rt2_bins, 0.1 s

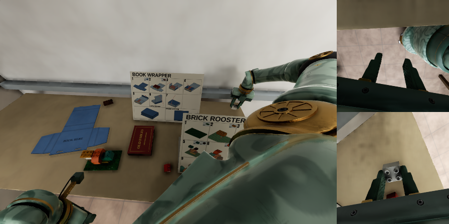R 232 -722 66, -1 1 -100, -90 -44 1, 30. L 306 163 84, 0 0 -100, -88 -48 0, 42. Base. Head -41 49. Camera 131 -52 593, 50 -44 -75, -66 -75 0

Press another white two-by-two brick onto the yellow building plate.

0 134 146 139 131 130 136 208 128 128 128 128 128 128 157 128 128 128 128 128
